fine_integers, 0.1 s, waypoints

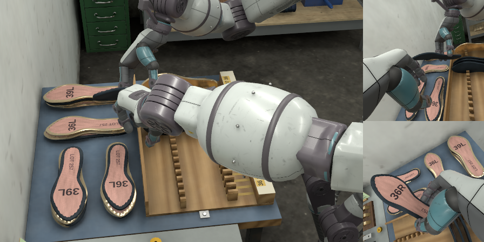R 676 17 173, -8 80 -59, 72 -37 -59, 47, tips 21 24 153, 29 91 154, 5 91 154. L 689 221 234, 1 -21 -98, -53 83 -18, 37, tips 22 -29 153, 30 -86 154, 6 -86 154. Base. Camera 712 1062 993, -10 -75 -66, -99 12 1
67568,1656,17290,-20316,-9149,-3589,4691,2113,2394,15318,2935,9112,15431,548,9139,15398,68944,22093,23406,8493,-29624,3184,3666,2170,-2929,15294,3027,-8649,15425,600,-8619,15420,0,0,0

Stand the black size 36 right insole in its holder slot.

65712,-409,17954,-19654,-6019,-2149,3196,2254,4465,14918,2937,7893,15217,567,8324,15200,69990,13574,25489,5074,-30818,3555,3675,2167,-2931,15295,3026,-8647,15423,602,-8618,15401,-5,-18,4
